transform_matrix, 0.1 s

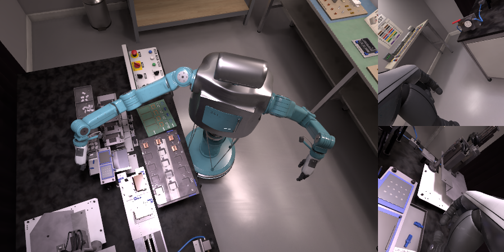R 574 -594 360, 2 -10 -99, 98 22 0, 6, tips 18 32 106, 18 60 107, 6 44 74. L 265 465 412, 0 0 -100, -100 -1 0, 39, tips 15 -10 124, 15 -84 125, 6 -44 74. Base. Camera 811 -28 1634, -44 -9 -89, -32 95 6
right matrix: -0.214 0.977 0.023 0.574 0.971 0.215 -0.102 -0.594 -0.105 0.001 -0.995 0.360; gripper: 0.006; thumb: 0.018 0.032 0.106; index: 0.018 0.060 0.107; middle: 0.006 0.044 0.074
left matrix: 0.008 -1.000 0.002 0.265 -1.000 -0.008 -0.001 0.465 0.001 -0.002 -1.000 0.412; gripper: 0.039; thumb: 0.015 -0.010 0.124; index: 0.015 -0.084 0.125; middle: 0.006 -0.044 0.074
base: 0.000 0.000 0.000

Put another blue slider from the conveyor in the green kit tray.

right matrix: -0.214 0.977 0.023 0.573 0.971 0.215 -0.103 -0.594 -0.105 0.000 -0.994 0.359; gripper: 0.005; thumb: 0.018 0.033 0.107; index: 0.018 0.062 0.108; middle: 0.006 0.043 0.074
left thumb: 0.014 -0.009 0.124; index: 0.015 -0.083 0.125
